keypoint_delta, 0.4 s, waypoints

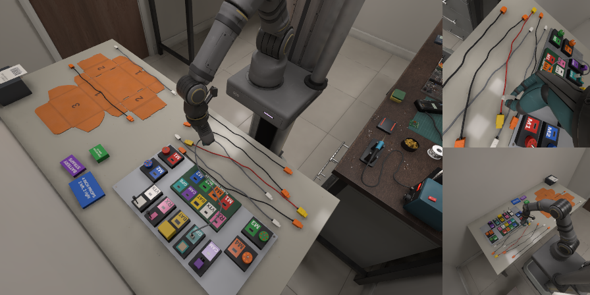R -28 619 473, -19 88 44, 48 47 -74, 2, tips 15 29 104, 14 50 105, 5 38 53. Base. Camera 696, 4 82 58, 100 -5 0

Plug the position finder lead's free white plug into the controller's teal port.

R536494493410478445399474448t500508498i500493498m500500500
